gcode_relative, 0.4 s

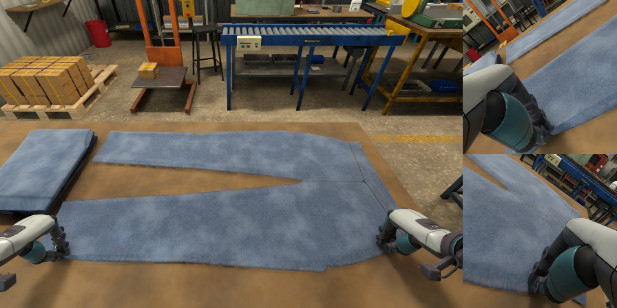R 487 -407 21, 8 0 -100, 100 0 8, 0, tips 21 53 153, 32 62 155, 6 59 154. L 470 440 23, 9 0 -100, -100 0 -9, 0, tips 21 -46 154, 30 -61 154, 11 -60 154. Base. Head 0 43. Camera 220 0 591, 73 0 -68, 0 -100 0

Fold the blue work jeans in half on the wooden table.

T1 G91 G1 X-0.2 Y0.4 Z3.1
T1 M100 (thumb) 0.4 3.4 -1.3
T1 M100 (index) -0.1 -2.7 -1.5
T1 M100 (middle) -0.1 -1.4 -0.7
T2 G91 G1 X-0.1 Y-0.2 Z2.9
